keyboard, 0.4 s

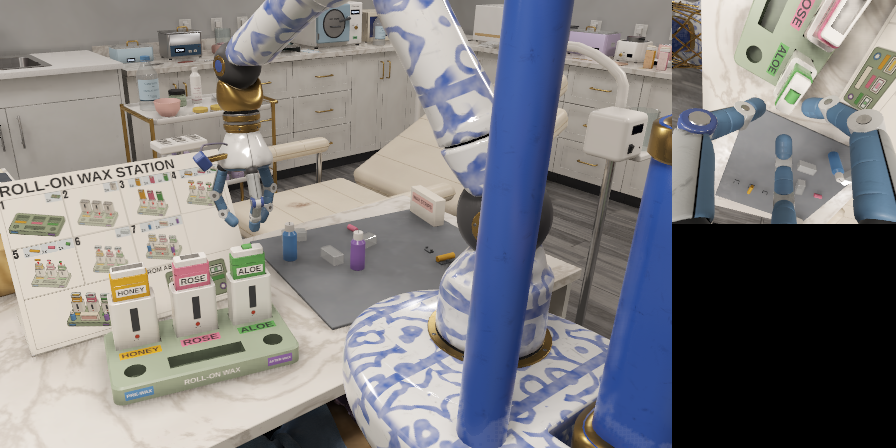R -141 398 947, 4 99 -9, -39 10 91, 39, tips 0 -28 147, 24 14 146, -24 13 147. Base. Camera 622, 0 39 92, 100 -1 0

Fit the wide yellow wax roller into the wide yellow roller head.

> d67 f13 w44 k1 q1 l1 z31 thumb 0 -9 0 index 9 5 0 middle -9 5 0
